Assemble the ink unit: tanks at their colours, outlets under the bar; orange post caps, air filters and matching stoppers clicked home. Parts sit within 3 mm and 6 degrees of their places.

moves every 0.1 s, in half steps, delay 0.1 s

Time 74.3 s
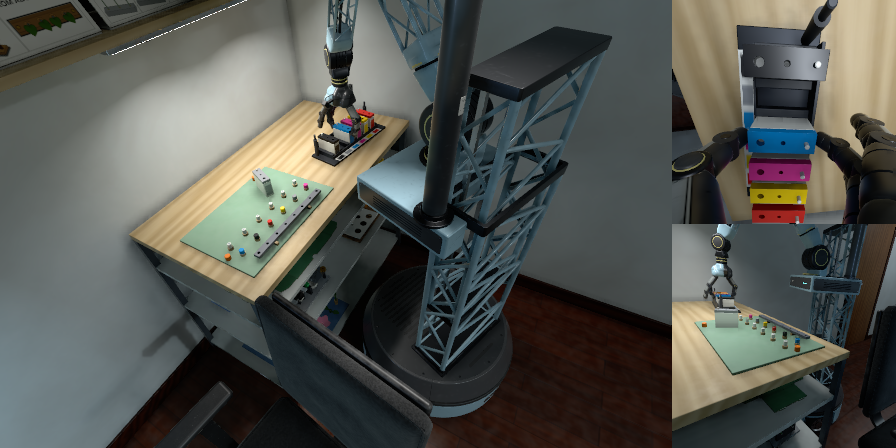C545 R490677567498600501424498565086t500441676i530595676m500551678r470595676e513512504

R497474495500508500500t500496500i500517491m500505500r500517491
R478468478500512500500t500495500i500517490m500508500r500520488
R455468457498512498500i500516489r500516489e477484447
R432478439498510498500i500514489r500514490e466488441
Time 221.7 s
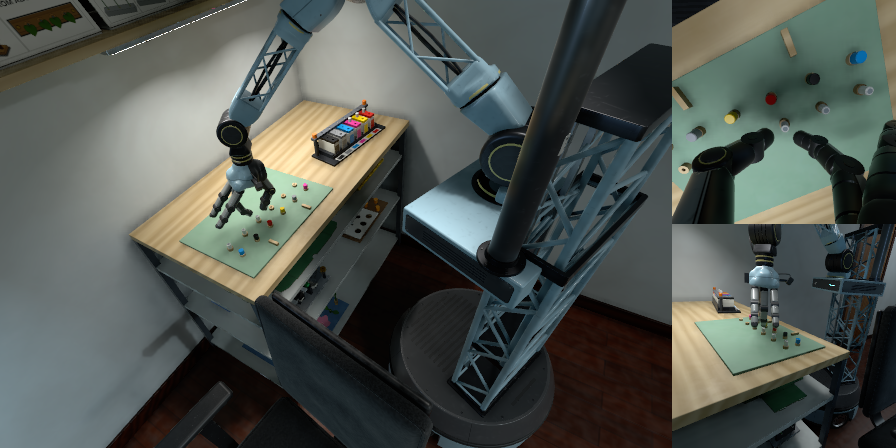C545 R417681458495600497415494448025t500475676i530624657m500523678r470625657e505533463

hold
hold
hold
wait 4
R500508500
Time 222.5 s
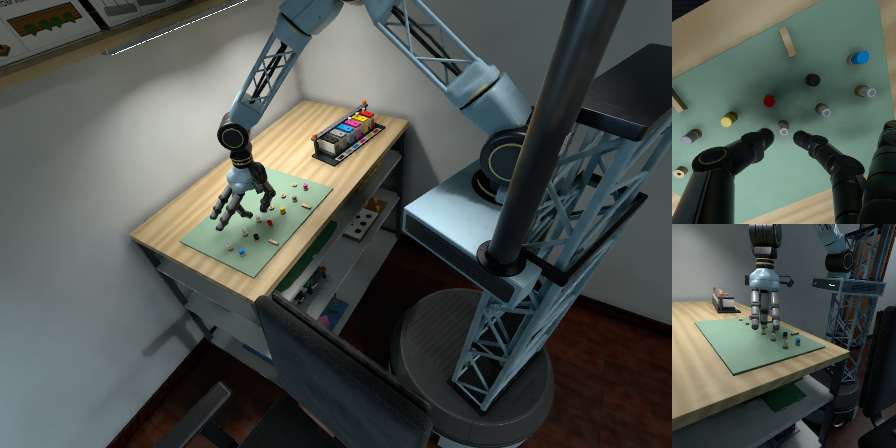C545 R417682458495600497415494448025t500475676i530624657m500523678r470625657e505533463

R500518500t500502500m500497500
R498524500t500505500m500494500
R498520500
R500512498t500505500m500494500
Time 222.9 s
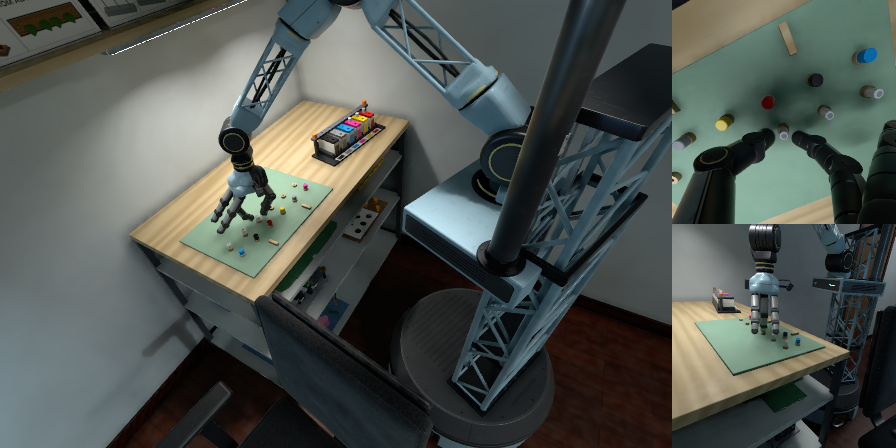C545 R417686458495600497415494448019t500477676i530624657m500519679r470625657e503535464

Rt500505500m500494500
R502500500t500505500m500494500
Rt500505500m500494499
R502498500t500502499m500494497r500499501
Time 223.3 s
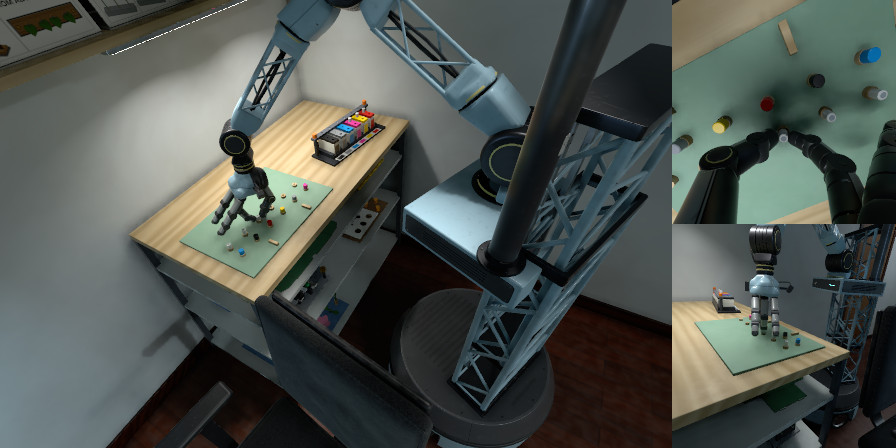C545 R417687458495600497415494448010t500482676i530624657m500515679r470625657e502536464

R500488500t500506497i500497503m500487494r500494505
R502474502t500510495i500493506m500481491r500493506
R510452514t500511495i500490508r500493506
R521438530t500511495i500492507r500492506
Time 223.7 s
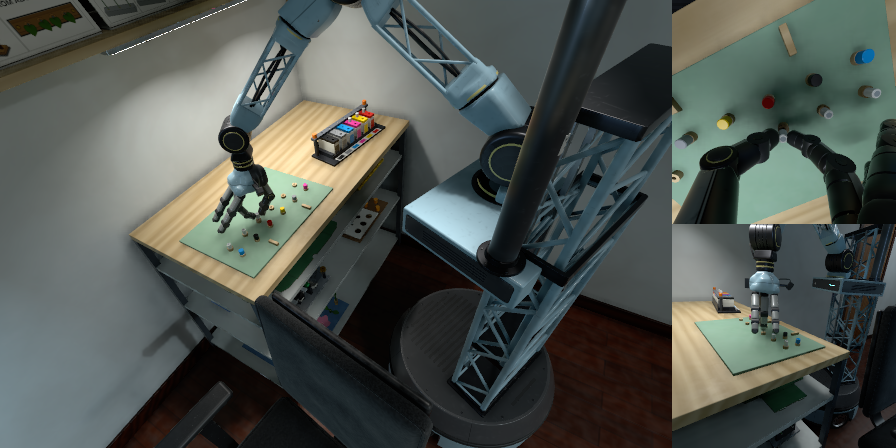C545 R418683458495600497415494448007t500482675i530620661m500513678r470619661e504535464

R538448558t500511496i500492506r500492506
R553472581i500492505r500492506
R561488590i500492505r500492505
R561490592i500493505r500492505e556486551
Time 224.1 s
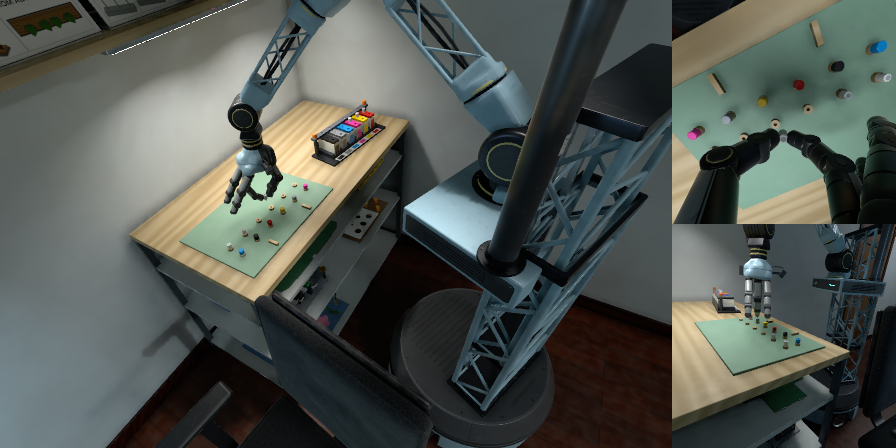C545 R426674471494600497415494448007t500483675i530610669m500513678r470611668e514528468

R563490591i500492505r500493504
R563490593i500494503r500493504
R561490590i500500499r500494503
R561490590i500499500
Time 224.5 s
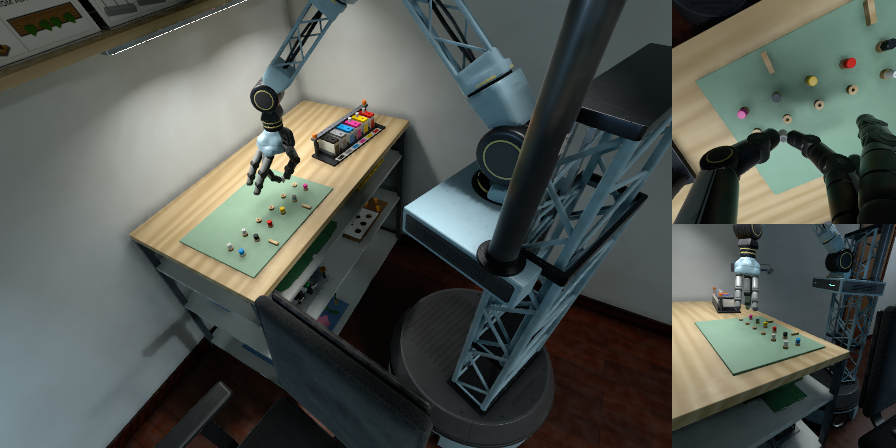C545 R439672490495600497415494448007t500483675i530601674m500513678r470602673e525525478

R561492592i500496502r500496502
R561492590
R561492590i500495502r500497501
R561490590
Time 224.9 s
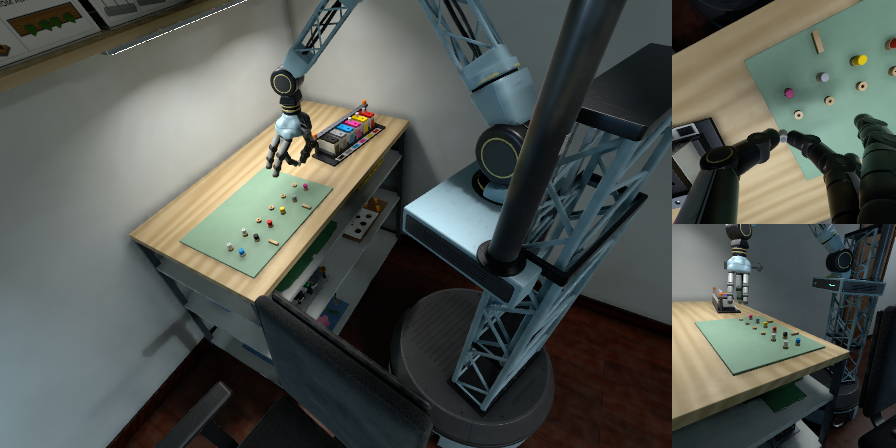C545 R452670509495600496415494448007t500483675i530599675m500513678r470598675e536523485

R561490592i500497501r500498501
R561490590
R561492590
R561492590
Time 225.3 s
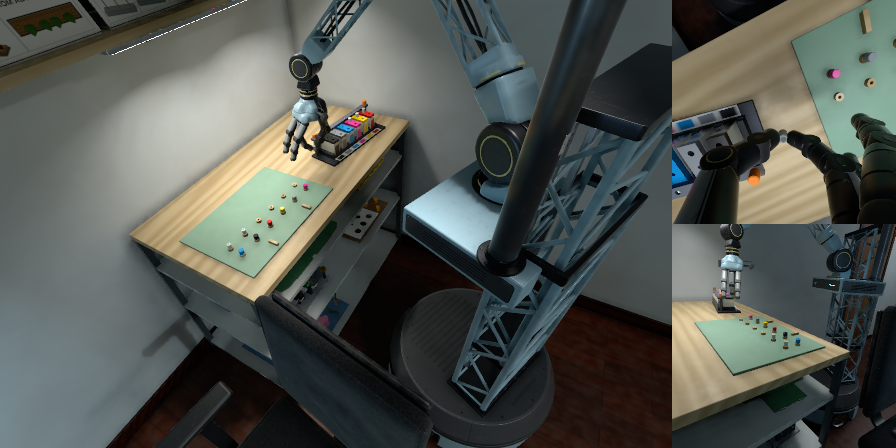C545 R465668528495600496415494448007t500483675i530596676m500513678r470596676e546524492

R561492592
R561492590
R561492590
R559492588
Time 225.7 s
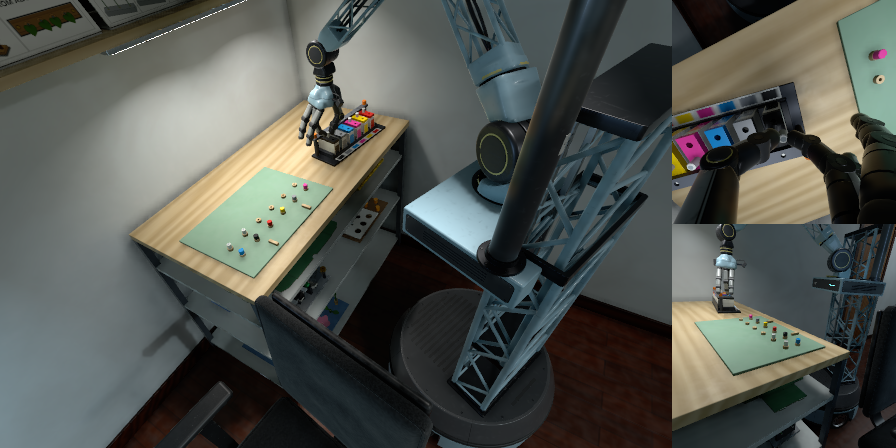C545 R478667547495600496415494448007t500483675i530595676m500513678r470595676e555526499

R553494579
R543500565
R530506546
R521510530
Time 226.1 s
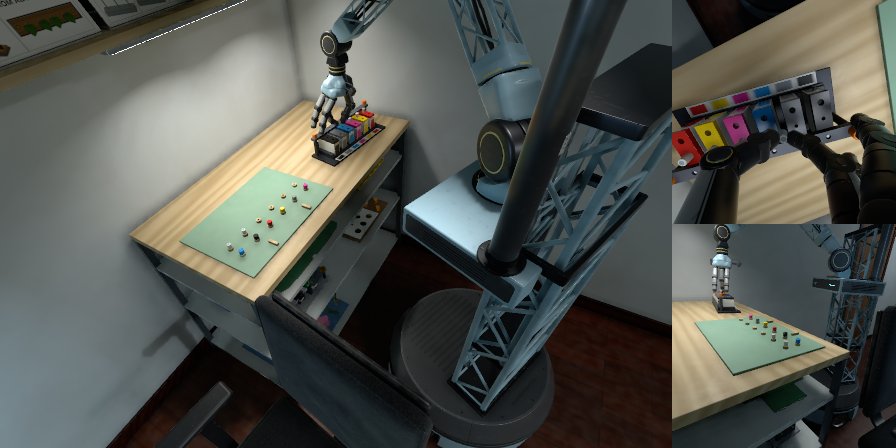C545 R488666563495600496415493448007t500483675i530595676m500513678r470595676e563529504

R511510516
R504506509
hold
hold
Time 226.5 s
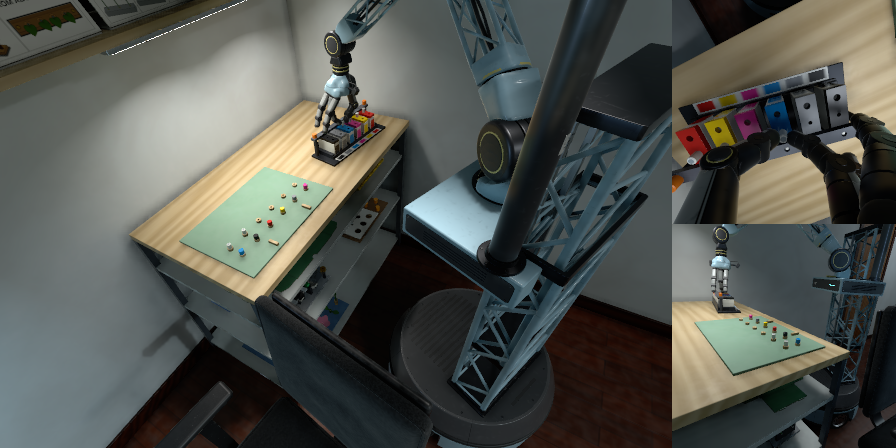C545 R490668566495600496415494448007t500483675i530595676m500513678r470595677e564531506

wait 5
R500500500500500498500
R500502502
R500504502498500498500
R500504502
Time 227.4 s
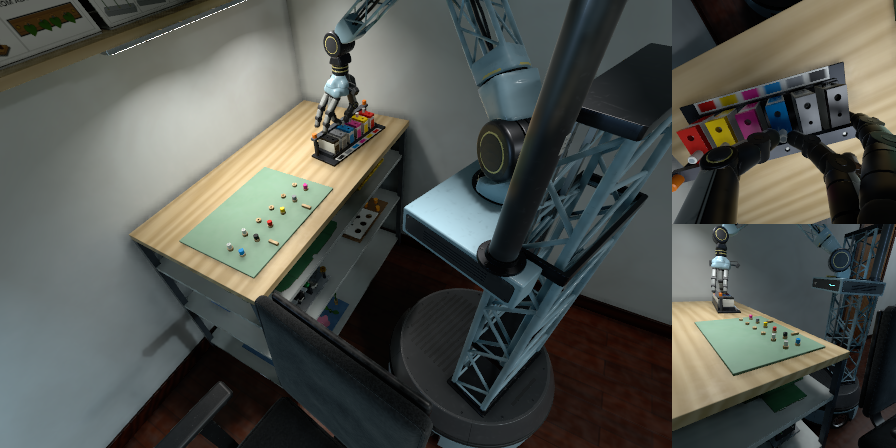C545 R490668566496600497415495448007t500483675i530595676m500513678r470595676e563531506

R498504502
R498506500
R500506500
R502506500
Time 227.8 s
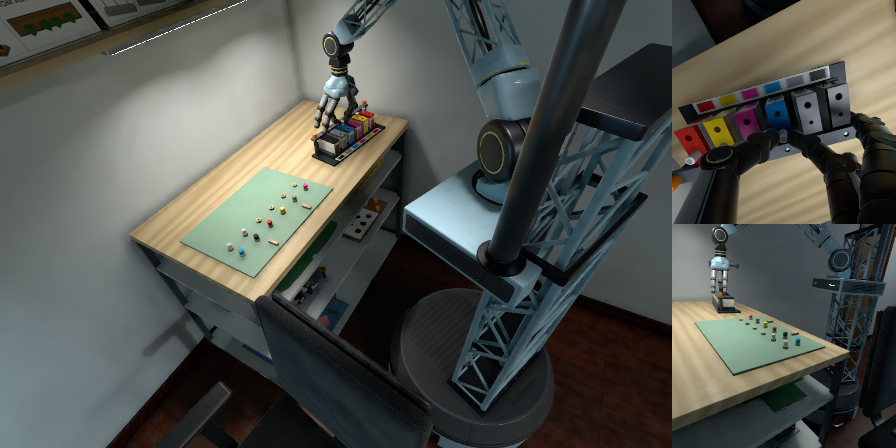C545 R490669567496600496414495448007t500483675i530595676m500513678r470595676e562532507

hold
R500502500
hold
hold
Rt500508497m500487495
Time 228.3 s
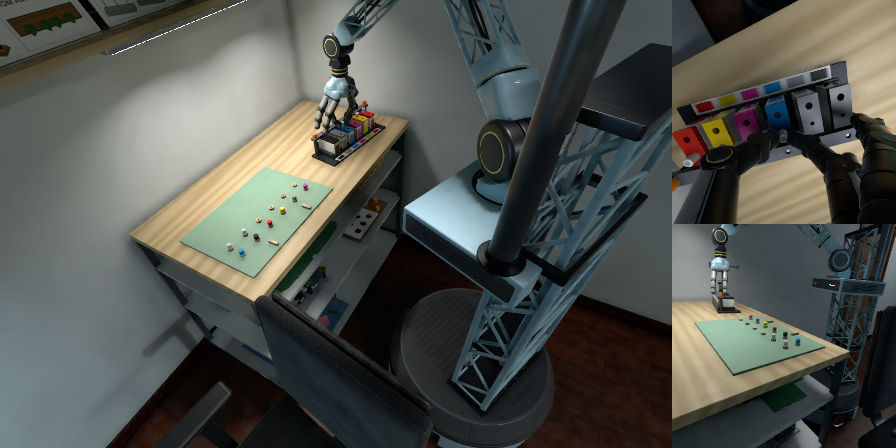C545 R490670567496600496414495448007t500483675i530595676m500513678r470595677e562533507

R500502500t500503499m500495498
Rt500499500m500501500
hold
Rt500499500
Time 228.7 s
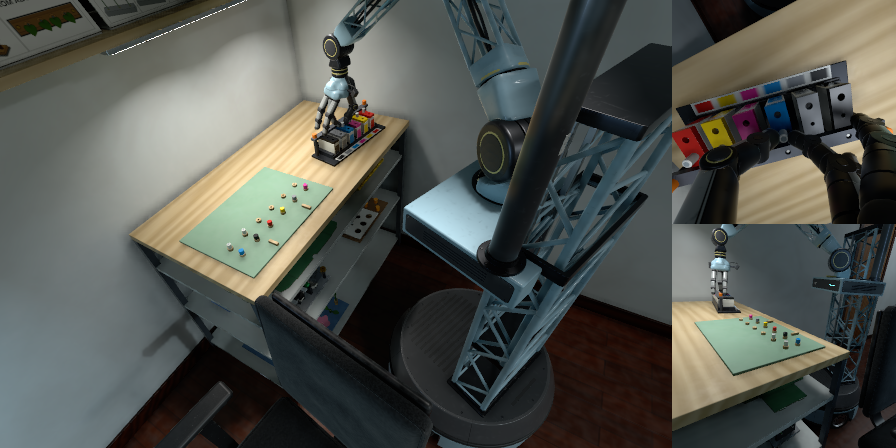C545 R490670567496600496414495448010t500482676i530595676m500515678r470595677e562533508

Rt500499500m500500499
Rt500497500m500502500
Rt500493500i500510495m500508500r500510495
Rt500492500i500517491m500508500r500517491
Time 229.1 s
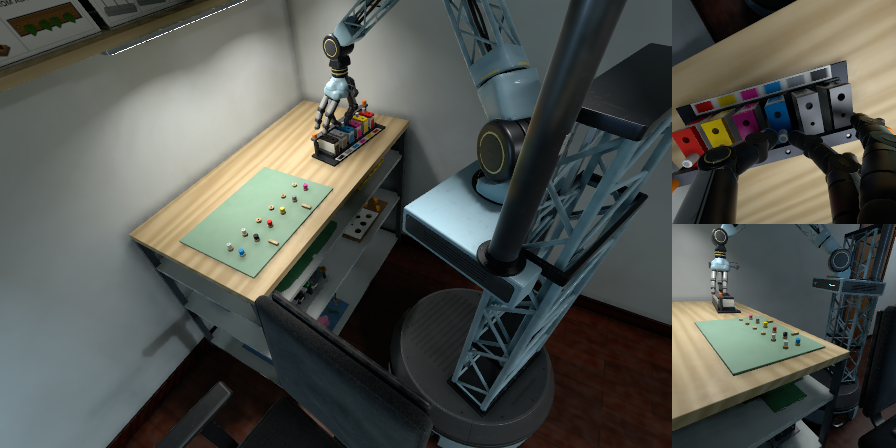C545 R490670567496600496414495448013t500480676i530595676m500516678r470595676e562533508

Rt500496500i500517490m500506500r500517490
R500496500t500499500i500516489m500502500r500514491
R500484498t500501500i500514489
R494476491i500511491r500508494
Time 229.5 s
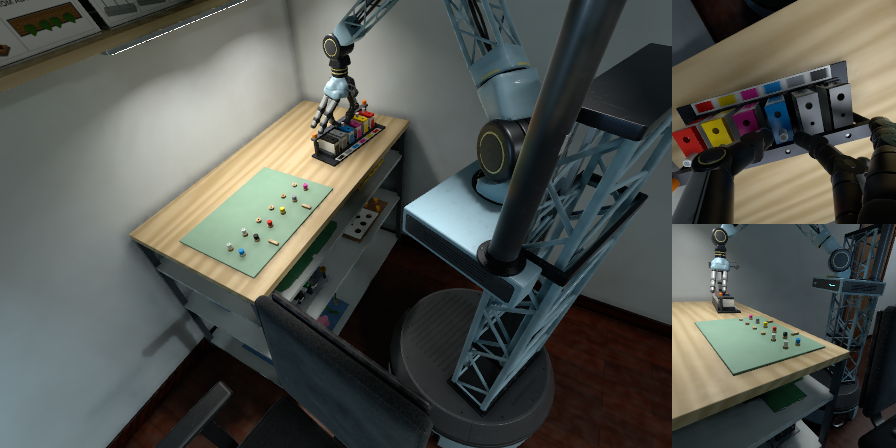C545 R490670567496600496414495448025t500474676i530615665m500523678r470612667e562533508

R480474466i500507494r500505496
R462480440r500505496
R447492421i500502499r500505495e477480471
R441506412r500506494
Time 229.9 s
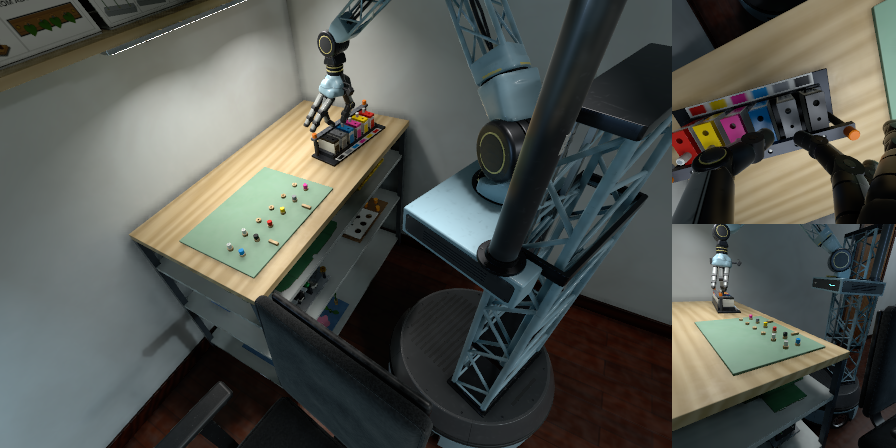C545 R484665558496600496414495449024t500475676i530624657m500523678r470619662e561528503

R439512408500500500500
R438510406r500505496
R440510406
R439510410
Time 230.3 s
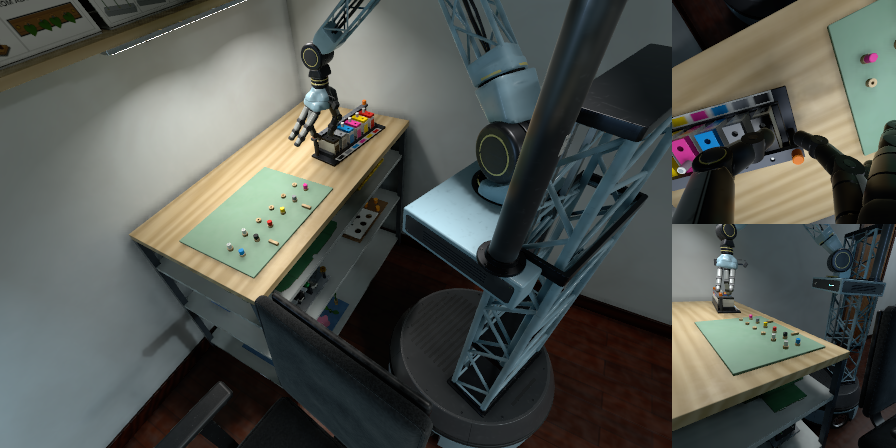C545 R471667539496600496414495449024t500475676i530625657m500523678r470620661e553526497

R439510408500500502500r500504496
R440512406
R439512408
R439512408r500504496
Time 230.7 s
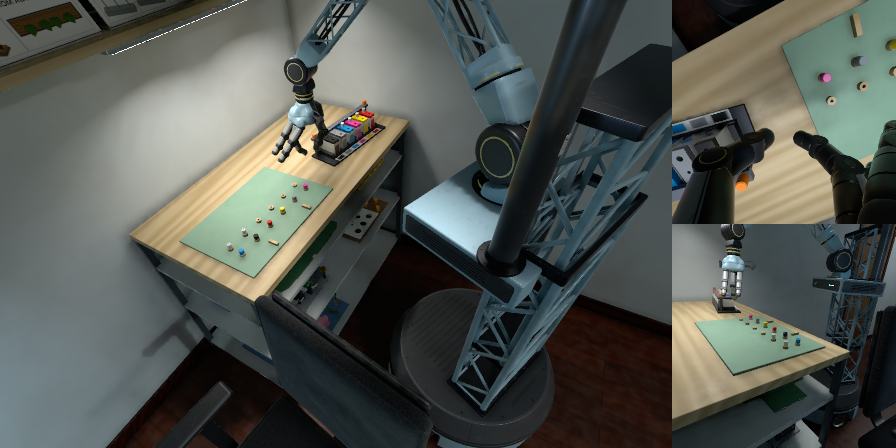C545 R459670519496600497414495449024t500475676i530625657m500523678r470621660e543524490

R439510408r500503497
R439510408
R439510408
R439512408r500503497
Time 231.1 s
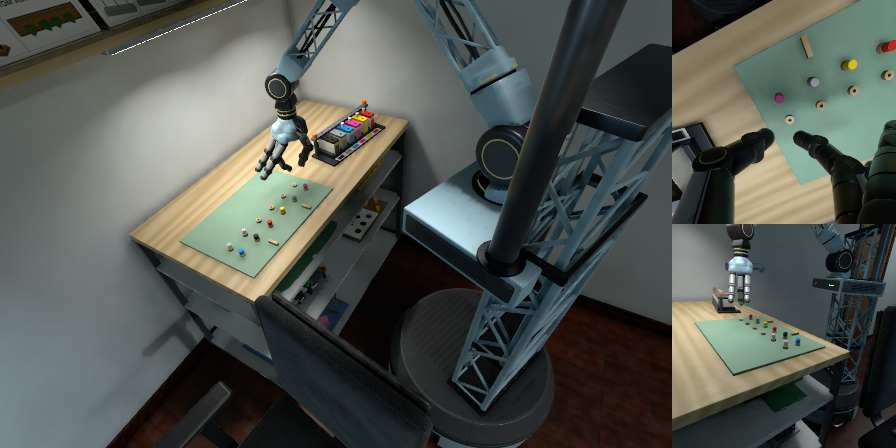C545 R446672500496600497414495449024t500475676i530625657m500523678r470620661e532524483

R439510408
R439510408
R439510408r500503497
R442510406
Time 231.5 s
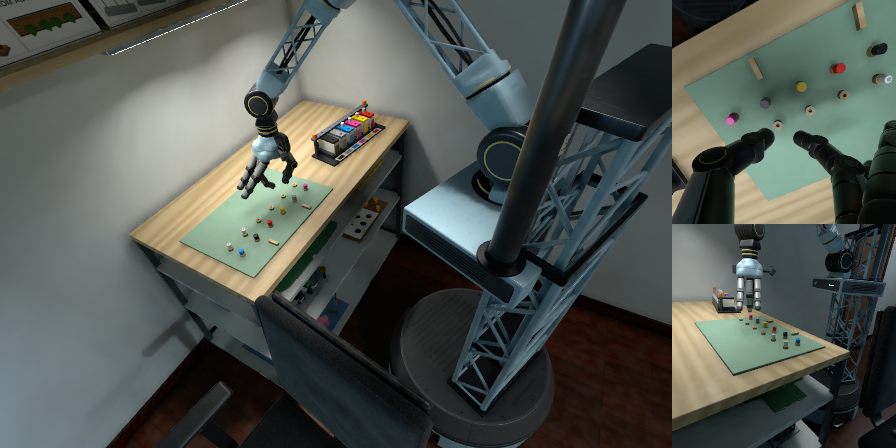C545 R433674481496600497414495449024t500475676i530625657m500523678r470619662e521526475

R441510408500500502500r500503497
R439512408r500506494
R439512408r500507494
R443512411
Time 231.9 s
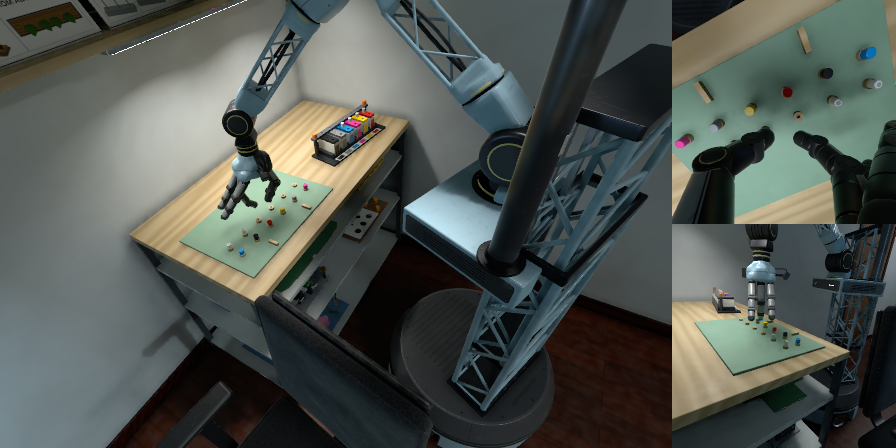C545 R420677461496600497414494449024t500475676i530625657m500523678r470618663e510529466

R451512422r500503497
R460514438r500503497
R473516459
R485516473r500505496
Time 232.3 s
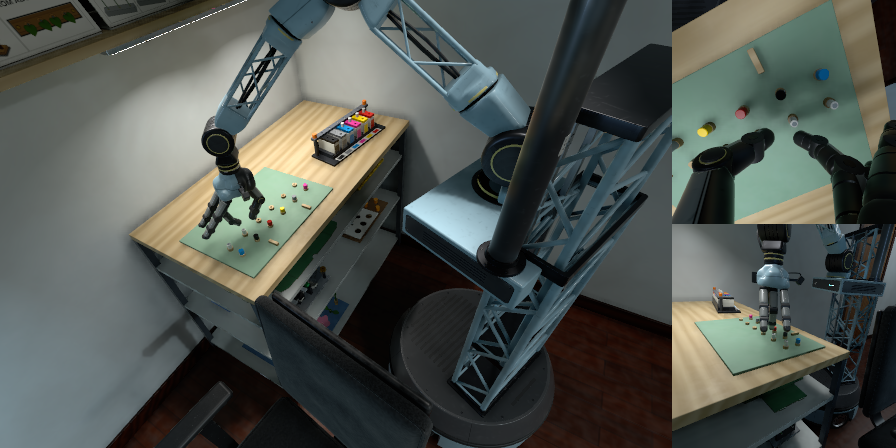C545 R410680446496600497414495449024t500475676i530625657m500523678r470620661e501534457

R490510488
R495506493
Rr500501499
hold
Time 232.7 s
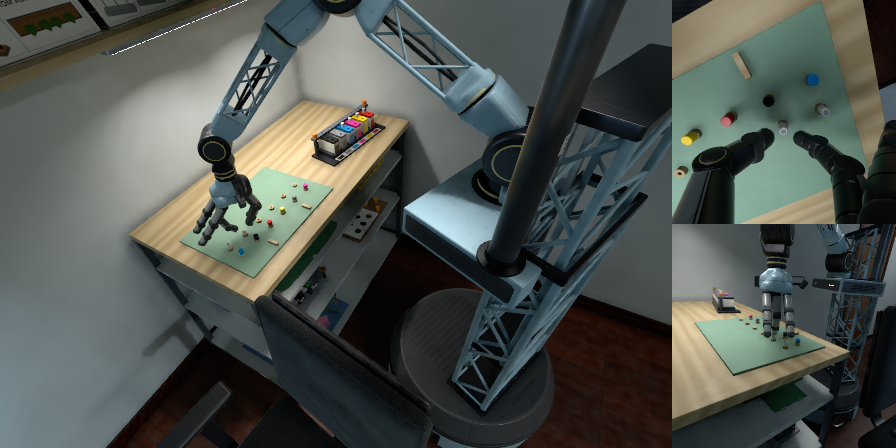C545 R408682443495600497414494449024t500475676i530625657m500523678r470625657e498536455

hold
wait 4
R500510500e499506508
R500518500t500501500m500498500
R500524500t500505500m500495500
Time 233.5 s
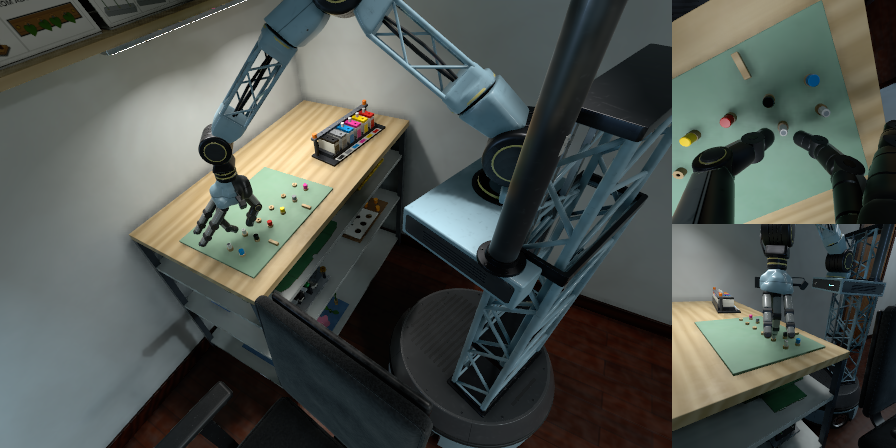C545 R409683443495600497414494449024t500475676i530625657m500523678r470625657e498537456

R500520498500500502500m500495500
R500514500m500495500
Rt500505500m500495500
Rt500505500m500495500
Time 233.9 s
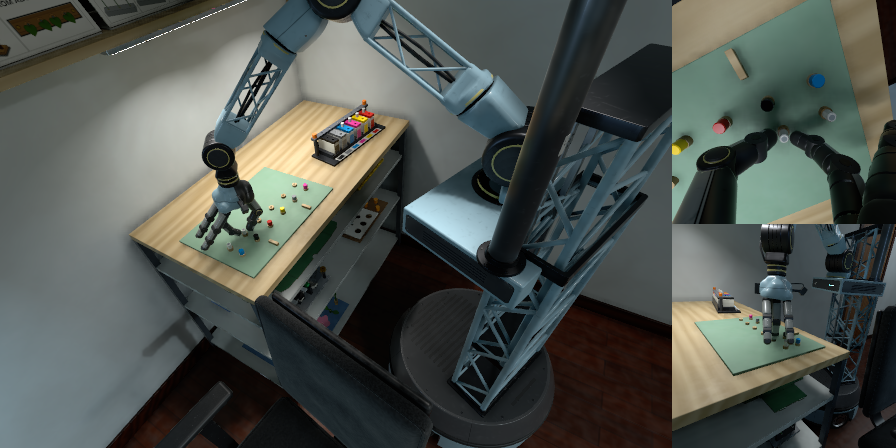C545 R408687443495600496414493449015t500479676i530625657m500517678r470625657e496539457

Rm500495500
R502496500t500501500m500498499
R502486500t500504498i500499501m500492496r500498502
R504472503t500508496i500495504m500486493r500494505
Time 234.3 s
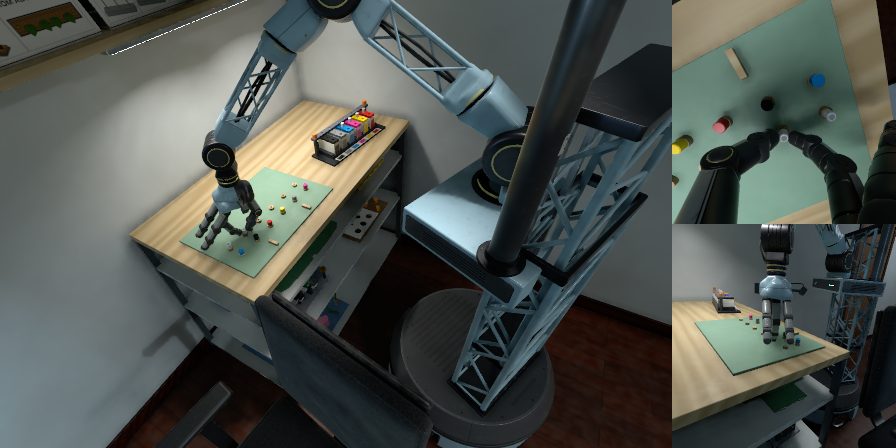C545 R408687443494600496414493449010t500482676i530625657m500515679r470625657e496539457

R511450516t500511495i500491508m500482492r500493506
R522438536r500492506
R540450562i500492506r500492506
R556474583i500492506r500492506
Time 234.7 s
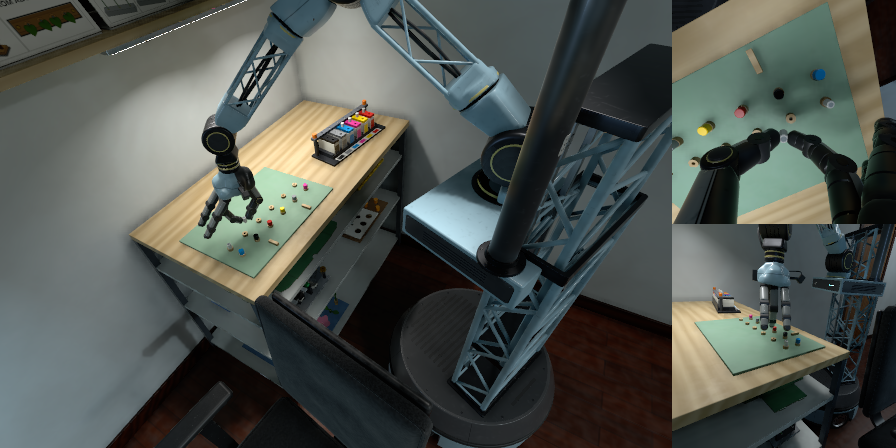C545 R412676448494600497414493449007t500483675i530617664m500514677r470617664e502533458

R562488596i500492506r500492505
R562490596i500492505r500492505
R562490594i500495503r500492505
R562492594i500498501r500492505
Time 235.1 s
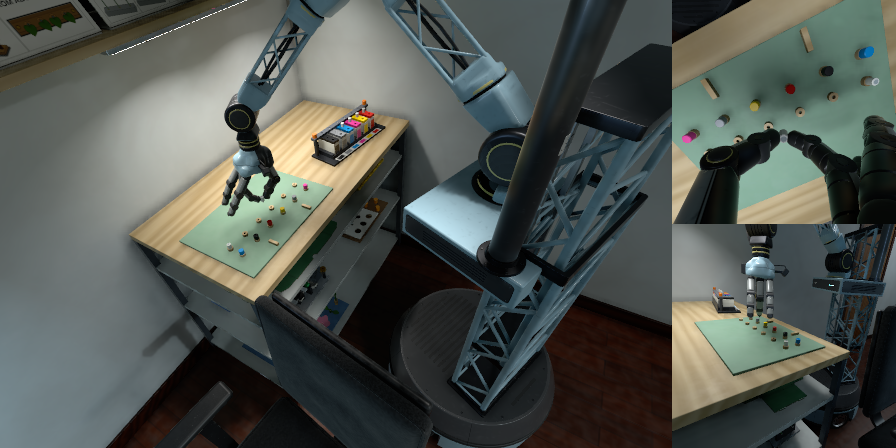C545 R424673468494600496415493449007t500483675i530607671m500514677r470607670e513527467

R562492596i500496502r500492505
R560490596
R562490594
R562492594i500496502r500499500
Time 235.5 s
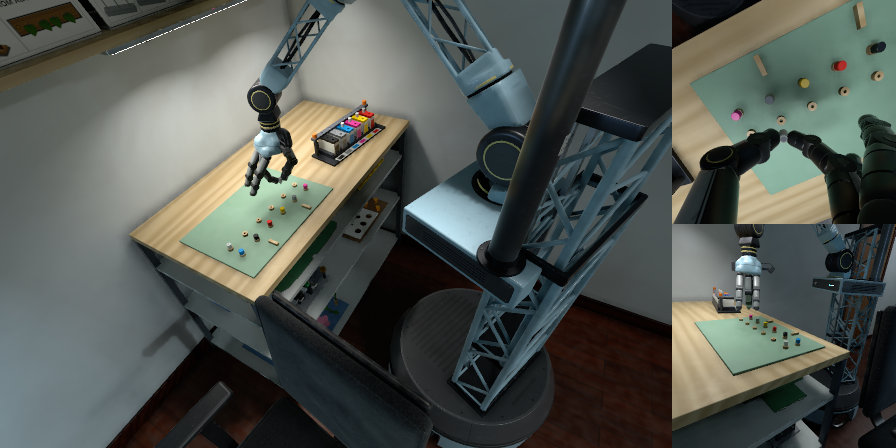C545 R437671488494600496414493449007t500483675i530603673m500514677r470599675e524524476

R562492596
R562492596i500496502
R562490596i500497501r500498500
R562490594
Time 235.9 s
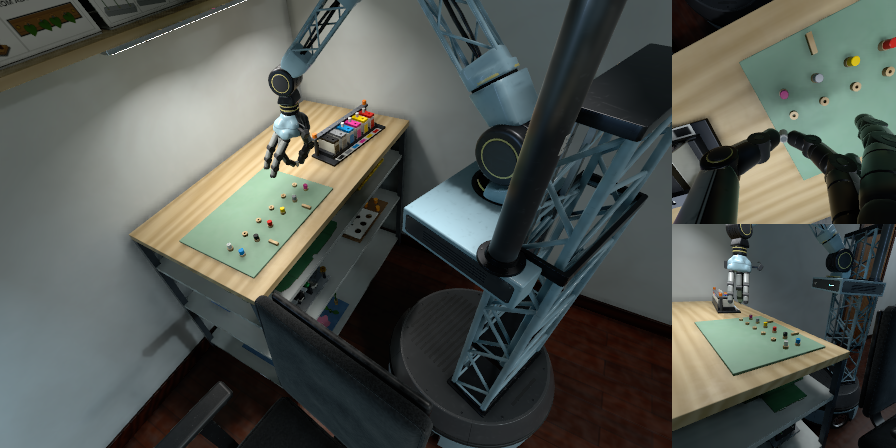C545 R451670508494600496414493449007t500483675i530599675m500514677r470598675e535523484

R560490594i500497501r500497501
R560492594
R560492594
R562492594e548510537
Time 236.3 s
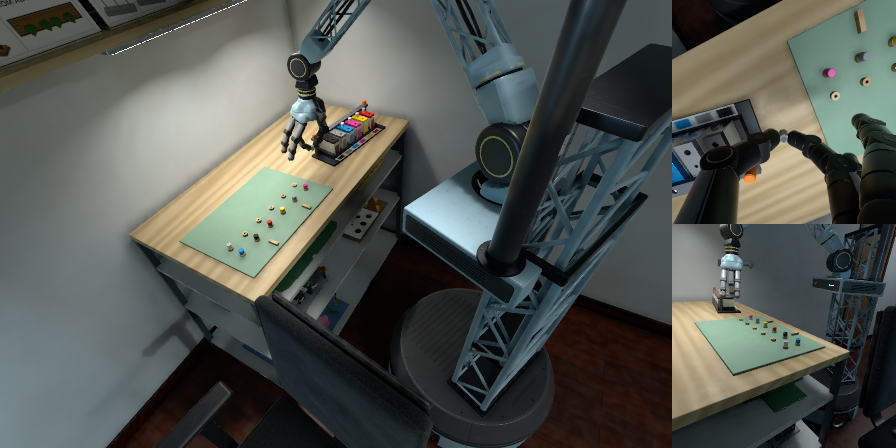C545 R463668528494600496415493449007t500483675i530596676m500514677r470595676e546524491

R562490594e548512537
R560492594
R554496585
R545500569
